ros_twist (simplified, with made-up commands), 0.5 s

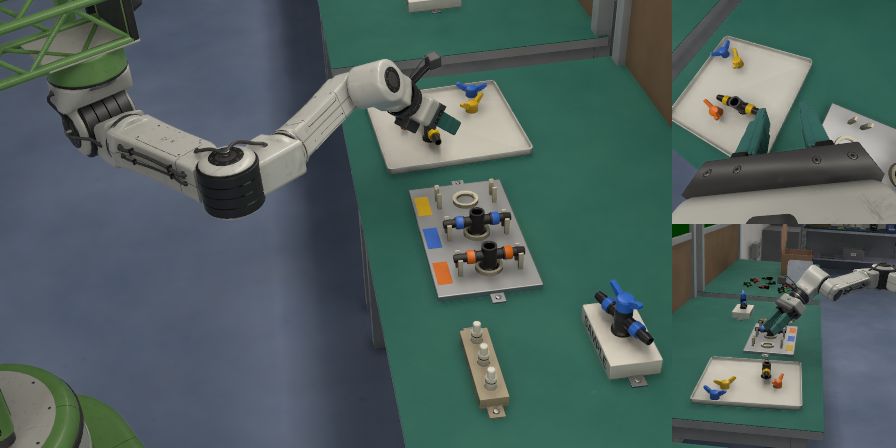R 890 -291 923, 73 6 -68, 9 -100 0, 43. Base. Camera -158 -1506 1886, 43 68 -60, 80 -59 -8

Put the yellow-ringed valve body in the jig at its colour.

twist: {linear: {x: 0.084, y: 0.188, z: -0.029}, angular: {x: 0.00, y: 0.04, z: 0.51}}
gripper: {position: 0.043}
cmd_vel: {linear: {x: 0.000, y: 0.000}, angular: {z: 0.000}}
